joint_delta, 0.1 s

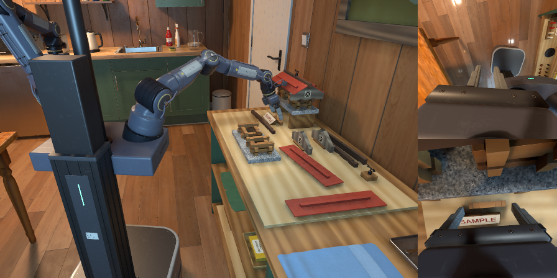R joints 27 68 -66 43 44 50 14, 490 -736 64, 10 -38 -92, -97 -25 0, 110. L joints 20 -7 9 114 -20 71 -5, 316 326 283, 0 0 -100, 0 -100 0, 29. Torso joints 538. Base. Camera -945 -525 610, 89 10 -44, 10 -99 -1

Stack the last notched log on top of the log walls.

R529520507452501520514500
